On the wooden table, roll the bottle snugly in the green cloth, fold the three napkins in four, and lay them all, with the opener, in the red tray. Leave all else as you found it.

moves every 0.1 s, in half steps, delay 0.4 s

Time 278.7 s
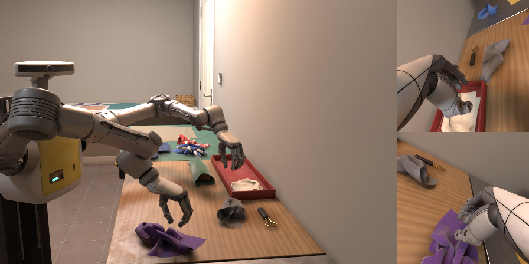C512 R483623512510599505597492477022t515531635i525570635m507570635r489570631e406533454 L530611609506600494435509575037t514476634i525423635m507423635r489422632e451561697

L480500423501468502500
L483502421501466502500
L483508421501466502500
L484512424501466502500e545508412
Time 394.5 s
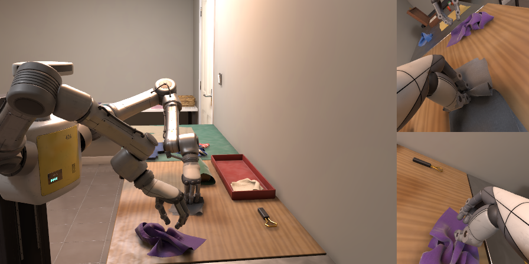C512 R481624510512599511596491475022t515531634i525569635m507570635r488570631e404520463 L490638582500600498484502599000t516462634i526449635m508447635r489448632e459542678

L498506501t504468486
Lt504468486
Lt504468486
Lt504468486
Lt504468486
Lt504468486
L498496500t504468486
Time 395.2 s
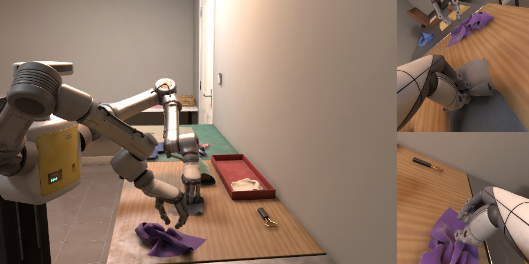C512 R481624510512599511596491475022t515531634i525569635m507570635r488570631e404520463 L490638582500600498484502599000t516462634i526449635m508447635r489448632e459542678

L496490501t504468486
L496484501502502500500t504468486
L496478499t504468486
L498476500502500500500t504468486
L498478500t504468486
L496482499t504468486
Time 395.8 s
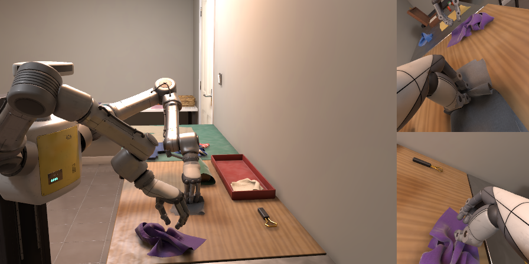C512 R481624510512599511596491475022t515531634i525569635m507570635r488570631e404520463 L490637582500600499484501599000t517462634i526449635m508447636r489448632e459542678

Lt504468486
Lt504468486
Lt504468486
Lt504468486
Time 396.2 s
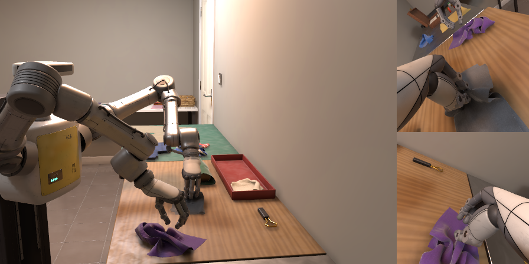C512 R481623510512599511596491475022t515531634i525569635m507570635r488570631e404520463 L490632582500600500484500599000t517461634i526449635m508447636r489448632e458539678

L498494500t504468486
L498488500t504468486
L498478500t504468486
L499470498502500499500t504468486
L499466498t504468486e495482495
L499464498t504468486e495484497
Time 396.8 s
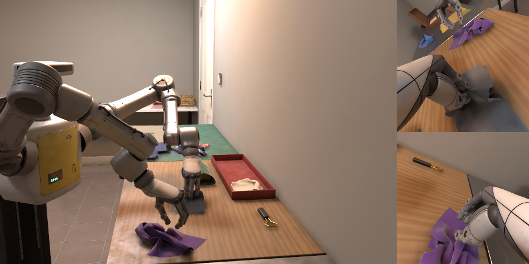C512 R481624510512599511596491475022t515531634i525569635m507570635r488570631e404520463 L490631582499600500484500599000t517461634i526449635m508447636r489448632e457538678

L501462496t504468486e494488499
L501464496t504468486e494490499
L501464496t504468486e496492499
L503462497t504468486e496492499
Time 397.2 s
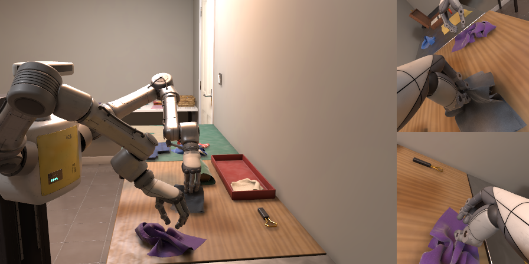C512 R481624510512599511596491475022t515531634i525569635m507570635r488570631e404520463 L490626582500600501484499599000t517461634i526449635m508447636r489448632e455535679

L505462497t504468486e499492498
L505464495t504468486e499494496
L508466494500502500500t504468486e502494492
L510464492t504468486
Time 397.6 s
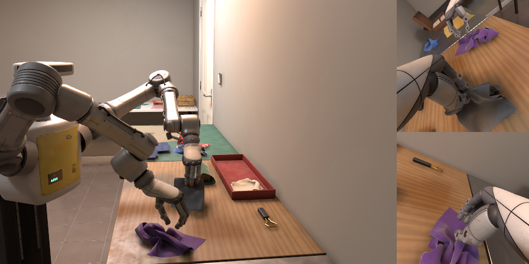C512 R481624510512599511596491475022t515531634i525569635m507570635r488570631e404520463 L491618582500600501484500599000t517461634i526449635m508447636r489448632e453533680

L510466492t504468486
L510470494t504468486
L510476494500502500500t504468486
L507480496t504468486
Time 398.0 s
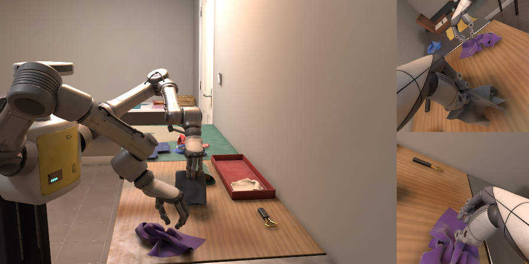C512 R481624510512599511596491475022t515531634i525569635m507570635r488570631e404520463 L493610581500600500485500599000t517461634i526449635m508447636r489448632e452531679

L503488497t504468486
Lt504468486
Lt504468486
Lt504468486
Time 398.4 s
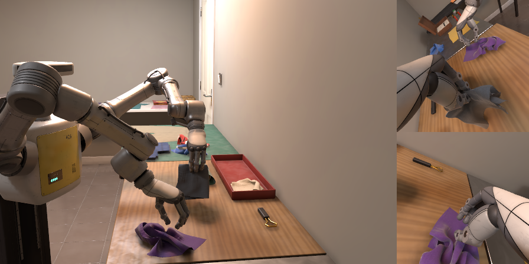C512 R481624510512599511596491475022t515531634i525569635m507570635r488570631e404520463 L495604579500600500486500599000t517461634i526449635m508447636r489448632e453530678

Lt504468486
Lt504468486
Lt504468486
Lt504468486
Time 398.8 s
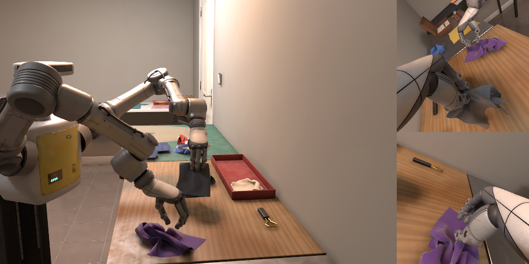C512 R481624510512599511596491475022t515531634i525569635m507570635r488570631e404520463 L496602579500600500486500599000t517461634i526449635m508447636r489448632e453530678

Lt504468486
Lt504468486
Lt504468486
Lt504468486
Lt504468486
Lt504468486
Lt504468486
Lt504468486
L500498498t504468486
L509494496t504468486
L520492493498500500500t504468486
L531490491496500499500t504468486
L538488489494500499500t504468486e517508482
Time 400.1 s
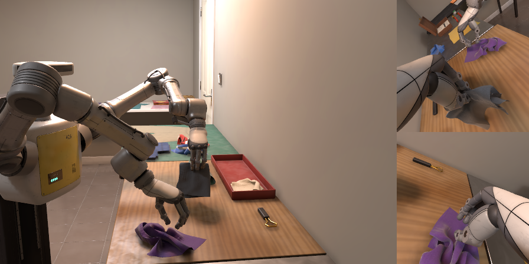C512 R481624510512599511596491475022t515531634i525569635m507570635r488570631e404520463 L496602579500600500486500599000t517461634i526449635m508447636r489448632e453530678

L544488488492498498500t504468486e520510478
L550488488492498498500t504468486e522514477
L552490488492498498500t504468486
L554490489492498498500t504468486
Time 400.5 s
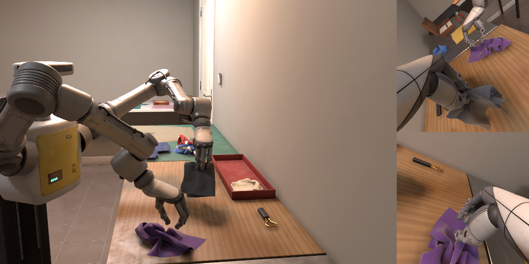C512 R481624510512599511596491475022t515531634i525569635m507570635r488570631e404520463 L502601577500600498486502599000t517461634i526449635m508447636r489448632e455531676

L553492493490498498500t504468486
L553494495490498498500t504468486
L554496497491498496500t504468486
L556498500490498498500t504468486e525528475
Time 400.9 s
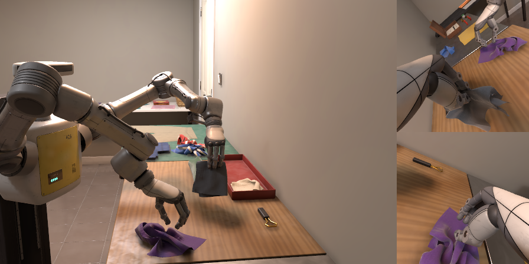C512 R481624510512599511596491475022t515531634i525569635m507570635r488570631e404520463 L513599574501600492485508599000t517461634i526449635m508447636r489448632e459534672

L558500500490498498500t504468486
L560502500491498496500t504468486
L559504502490498498500t504468486
L559504502488498497500t504468486
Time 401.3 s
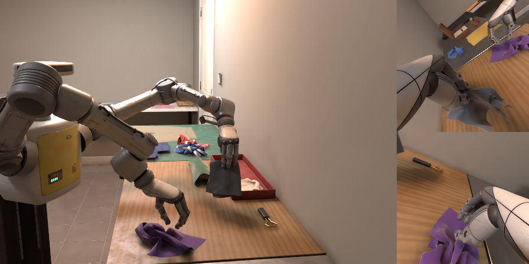C512 R481624510512599511596491475022t515531634i525569635m507570635r488570631e404520463 L526598573502599486484515598000t517461634i526449635m508447636r489448632e463540669

L557506504488498497500t504468486
L552506505489498495500t504468486e523536467
L549508504489496495500t504468486e520534468
L544508507488496497500t504468486e517538471
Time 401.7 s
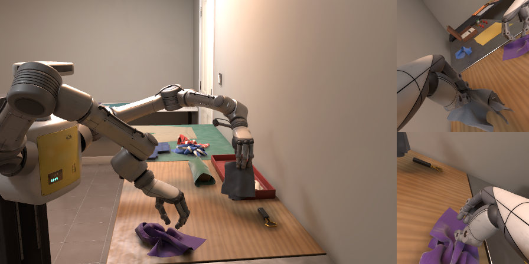C512 R481624510512599511596491475022t515531634i525569635m507570635r488570631e404520463 L540599572503597478483522596000t517461634i526449635m508447636r489448632e468547664

L533518515488498497500t504468486
L526522519488498497500t504468486
L519526521488498497500t504468486e509550498
L515524522491498496500t504468486e506544501
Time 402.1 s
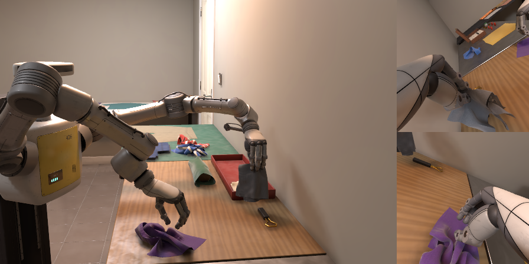C512 R481623510512599511596491475022t515531634i525569635m507570635r488570631e404520463 L552601573506595470482531593000t517461634i526449635m508447636r489448632e472554658

L510522519493498496500t504468486e504536501
L505514512494498499500t504468486e505526495
L500508506t504468486
Lt504468486
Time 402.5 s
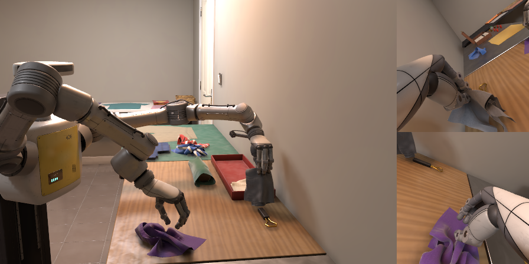C512 R481624510512599511596491475022t515531634i525569635m507570635r488570631e404519463 L558606577508592462481539590000t517461634i526449635m508447636r489448632e474563657

Lt504468486
Lt504468486
Lt504468486
Lt504468486
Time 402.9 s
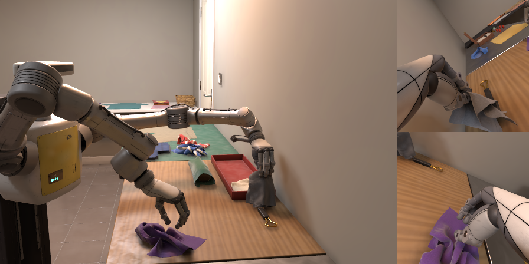C512 R481624510512599511596491475022t515531634i525569635m507570635r488570631e404519463 L560609579509591459481542589000t517461634i526449635m508447636r489448632e474568658

Lt504468486
Lt504468486
Lt504468486
Lt504468486
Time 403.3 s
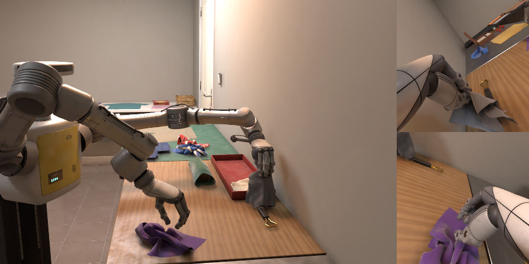C512 R481624510512599511596491475022t515531634i525569635m507570635r488570631e404519463 L560609579509591459481542589000t517461634i526449635m508447636r489448632e474568658

Lt504468486
Lt504468486
Lt504468486
L496494499504500501500t504468486
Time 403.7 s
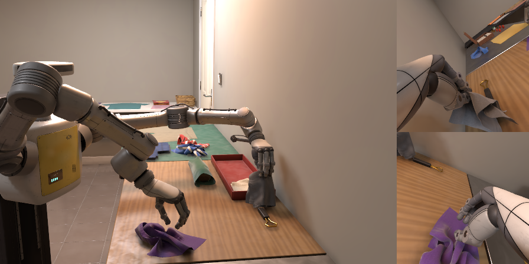C512 R481624510512599511596491475022t515531634i525569635m507570635r488570631e404519463 L560609579509591459481542589000t517461634i526449635m508447636r489448632e474568658

L495492497510500502500t504468486
L495490497516500502500t504468486
L493488496520502503500t504468486
L491486494523502506500t504468486
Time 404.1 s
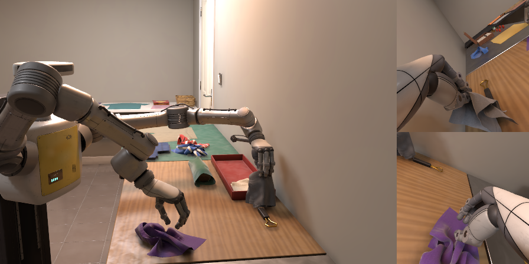C512 R481624510512599511596491475022t515531634i525569635m507570635r488570631e404519463 L560609579509591459481542589000t517461634i526449635m508447636r489448632e474568658

L491486494525500506500t504468486
L491486496526500504500t504468486
L491488496526500504500t504468486
L493488496528500505500t504468486
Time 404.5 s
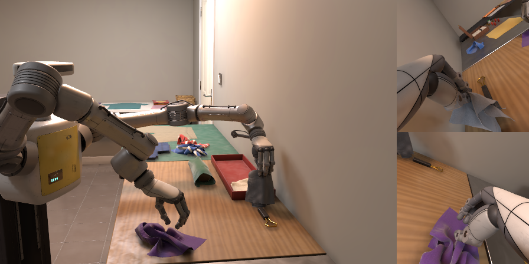C512 R481624510512599511596491475022t515531634i525569635m507570635r488570631e404519463 L559608579506595471481530593000t517461634i526449635m508447636r489448632e475564655

L491488496528502505500t504468486
L491486496526502504500t504468486e503478437
L491486496526500504500t504468486
L491488496526500504500t504468486
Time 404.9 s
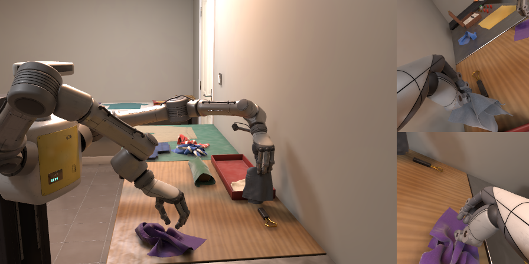C512 R481624510512599511596491475022t515531634i525569635m507570635r488570631e404519463 L558606579502599490480510597000t517461634i526449635m508447636r489448632e476558648

L491490496526500504500t504468486
L491490496524500504500t504468486
L491490496521500505500t504469486
L492492498517500504500t504469486
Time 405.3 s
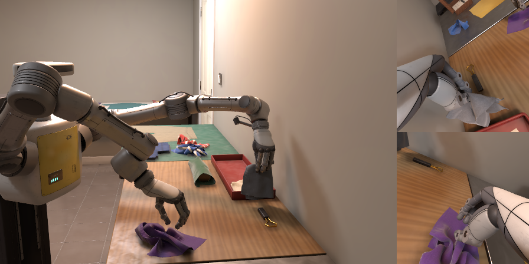C512 R481624510512599511596491475022t515531634i525569635m507570635r488570631e404520463 L557604579498600509480490598000t517461634i526449635m508447636r489448632e476552637

L492496498514502501500t504469486
Lt504469486
L491498502502500500500t504469486
Lt504469486
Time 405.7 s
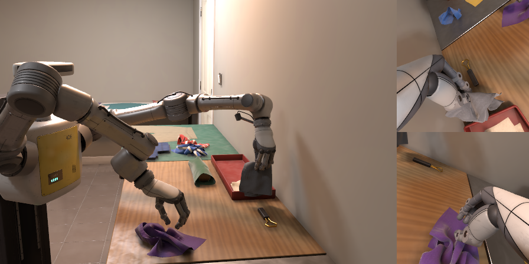C512 R481624510512599511596491475022t515531634i525569635m507570635r488570631e404520463 L556602579495597526481474595000t517461634i526449635m508447636r489448632e476551624

L494498500t504469486
L494498500t504469486
Lt504469486
Lt504469486
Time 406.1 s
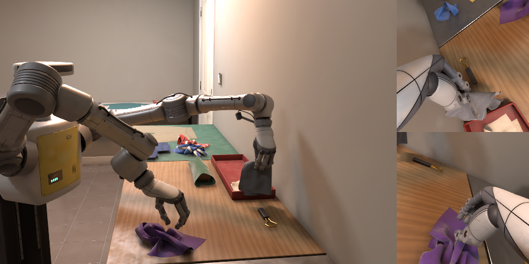C512 R481624510512599511596491475022t515531634i525569635m507570635r488570631e404520463 L556601579494595530482469593000t517461634i526449635m508447636r489448632e475552618

Lt504469486
Lt504469486
Lt504469486
Lt504469486
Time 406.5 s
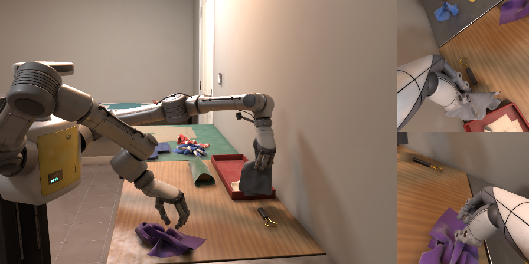C512 R481624510512599511596491475022t515531634i525569635m507570635r488570631e403520463 L556601579494595530482469593000t517461634i526449635m508447636r489448632e475552617

Lt504469486
Lt504469486
Lt504469486
Lt504469486
Lt504469486
Lt504469486
Lt504469486
L491496502503502495500t504469486
L489496501505504489500t504469486
L487494501506506483500t504469486
L485492500508508475500t504469486e491464560
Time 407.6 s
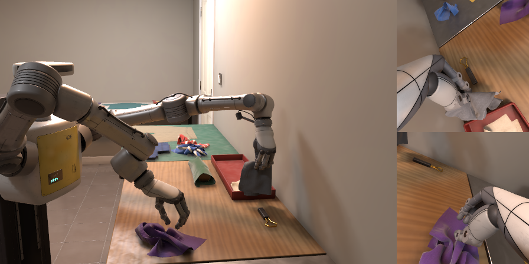C512 R481624510512599511596491475022t515531634i525569635m507570635r488570631e404520463 L556601579494595530482469593000t517461634i526449635m508447636r489448632e475552617

L484492500509510471500t504469486e488462557
L484492498507512473500t504469486e486470546
L486494499507512473500t504469486
L488494499509512471500t504469486
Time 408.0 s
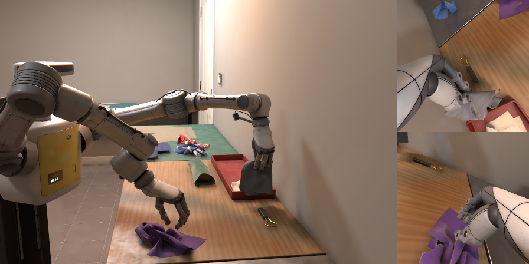C512 R481624510512599511596491475022t515531634i525569635m507570635r488570631e403520463 L555601579502594534482467593000t517461634i526449635m508447636r489448632e475548626

L488492499509512471500t504469486
L485492500509510473500t504469486
L487494501508508475500t504469486
L490496500507508481500t504469486
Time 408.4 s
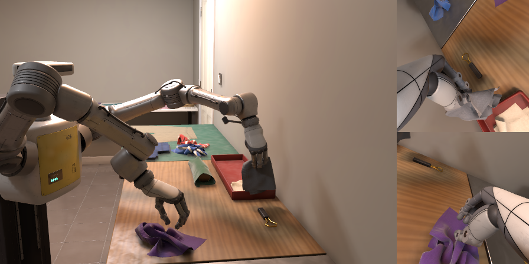C512 R481624510512599511596491475022t515531634i525569635m507570635r488570631e404519463 L553599579525589538482465592000t517461634i526449635m508447636r489448632e472539639

L492496498503506488500t504469486
Lt504469486
Lt504469486
Lt504469486
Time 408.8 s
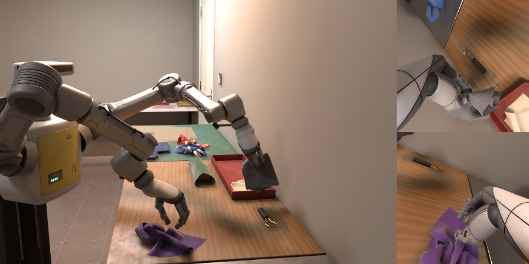C512 R481624510512599511596491475022t515531634i525569635m507570635r488570631e404519463 L552598579546579541482463591000t517461634i526449635m508447636r489448632e469534646

Lt504469486
Lt504469486
Lt504469486
L498498501t504469486
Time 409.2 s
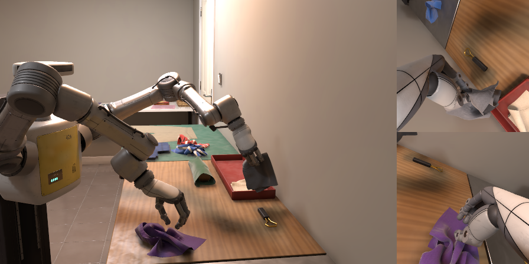C512 R481624510512599511596491475022t515531634i525569635m507570635r488570631e404520463 L552597579551576541482463591000t517461634i526449635m508447636r489448632e468533647

Lt504469486
L498498501t504469486
Lt504469486
Lt504469486
Lt504469486
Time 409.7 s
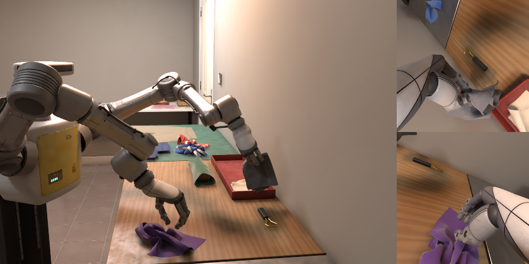C512 R481624510512599511596491475022t515531634i525569635m507570635r488570631e404519463 L552597579550576541482463591000t517461634i526449635m508447636r489448632e468533647

Lt504469486
Lt504469486
Lt504469486
Lt504469486
L497496505502500500500t504469486
L497494514501500502500t504469486e499496496
L497492522501498504500t504469486
L495490528500498506500t504469486
L496490534502498507500t504469486
L496490540502498507500t504469486
L496488542502498509500t504469486
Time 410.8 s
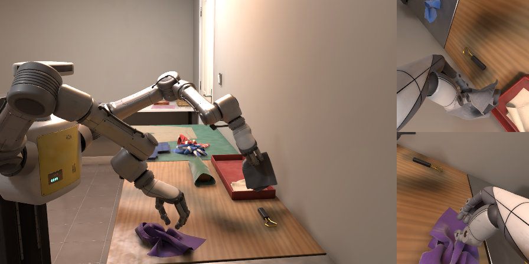C512 R481624510512599511596491475022t515531634i525569635m507570635r488570631e404520463 L552597581549576542483462591000t517461634i526449635m508447636r489448632e467533648

L494488548501496511500t504469486
L495490552501496513500t504469486
L495492554501496513500t504469486e497502514
L496492557503496511500t504469486e497502512
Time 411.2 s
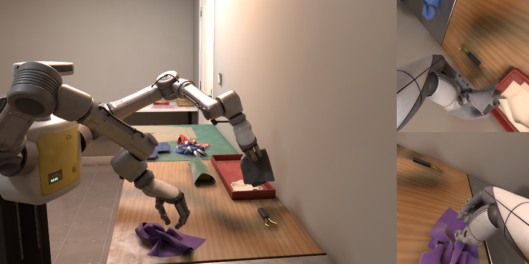C512 R481624510512599511596491475022t515531634i525569635m507570635r488570631e404520463 L551595589545578543484460590000t517461634i526449635m508447636r489448632e466532652

L496492557503496511500t504469486e497504512
L494496556501496511500t504469486e499506514
L494498556501496511500t504469486
L494500556501496513500t504469486
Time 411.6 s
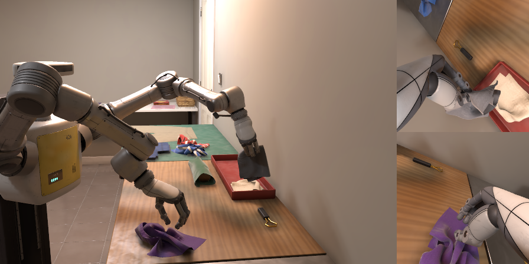C512 R481624510512599511596491475022t515531634i525569635m507570635r488570631e404520463 L550594601536582545485457589000t517461634i526449635m508447636r489448632e465532657

L496500559501494513500t504469486
L494502558501494511500t504469486
L494502558500496508500t504469486
L494506558500496510500t504469486e500508508
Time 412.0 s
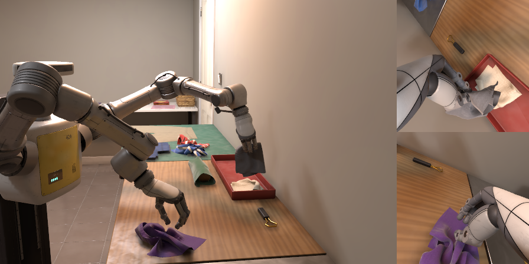C512 R481624510512599511596491475022t515531634i525569635m507570635r488570631e404519463 L550594613528584547486455588000t517461634i526449635m508447636r489448632e463533662

L494508556501494513500t504469486
L495508554501494511500t504469486
L495510552501494511500t504469486
L496512549499494512500t504469486
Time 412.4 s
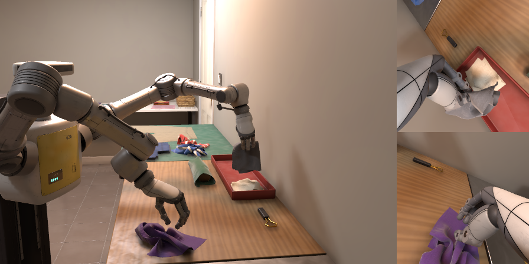C512 R481624510512599511596491475022t515531634i525569635m507570635r488570631e404519463 L549595627520586548487454588000t517461634i526449635m508447636r489448632e462535667

L497518547499494512500t504469486
L498528543499494512500t504469486
L499540537499494512500t504469486
L499544520499494512500t504469486e522528477
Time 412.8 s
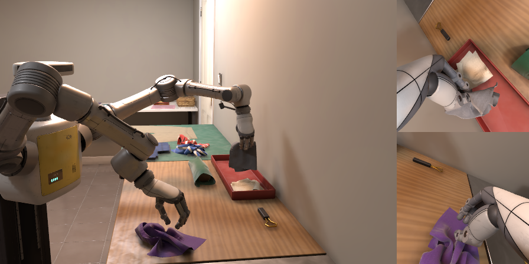C512 R481624510512599511596491475022t515531634i525569635m507570635r488570631e404520463 L548598639510587548487453587000t517461634i526449635m508447636r489448632e462537669

L501542494500494510500t504469486
L503536472500496506500t504469486
L502530457501498502500t504469486
L503524453500498500500t504469486
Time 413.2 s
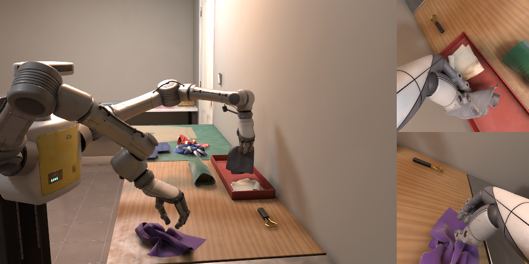C512 R481624510512599511596491475022t515531634i525569635m507570635r488570631e404520463 L548605648499588547488453587000t517461634i526449635m508447636r489448632e464542669

L503520455t504469486
L504516460t504469486
L503512462498500500500t504469486
L503510464t504469486e512510468
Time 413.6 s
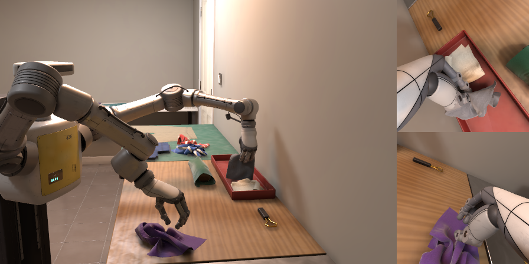C512 R481624510512599511596491475022t515531634i525569635m507570635r488570631e404520463 L549614642494588547487452587000t517461634i526449635m508447636r489448632e468547664

L501506469t504469486e510506469
L500502473499502498500t504469486
L501502478t504469486
L500500484498500500500t504469486
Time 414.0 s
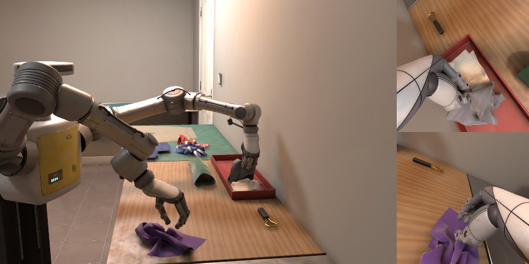C512 R481624510512599511596491475022t515531634i525569635m507570635r488570631e404519463 L550617633493588546487453587000t517461634i526449635m508447636r489448632e471549659

L498500491t504469486
L497498497t504469486
Lt504469486
Lt504469486
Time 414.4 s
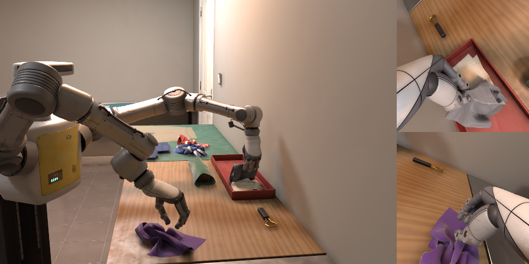C512 R481624510512599511596491475022t515531634i525569635m507570635r488570631e404519463 L551619627494589546487454588000t517461634i526449635m508447636r489448632e472550655

Lt504469486
Lt504469486
Lt504469486
L497500495t504469486
L498502491t504469486
L499502489t504469486
L499502489t504469486
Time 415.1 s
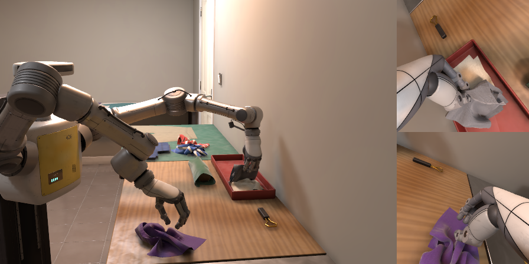C512 R481624510512599511596491475022t515531634i525569635m507570635r488570631e404519463 L551619627494589545487454588000t517461634i526449635m508447636r489448632e472550654

L499502489t504469486
L497502489t504469486
L497502489t504469486
L499504489t504469486
